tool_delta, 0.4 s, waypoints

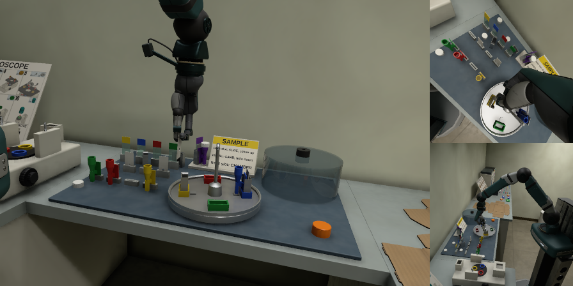R -71 167 651, -8 80 -60, 10 60 79, 0, tips 16 53 117, 21 42 64, 4 45 116. Base. Camera 313, 2 26 97, 100 -7 0

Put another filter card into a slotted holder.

R477494528500485480500t496501499i500500500m501497498 B500500500
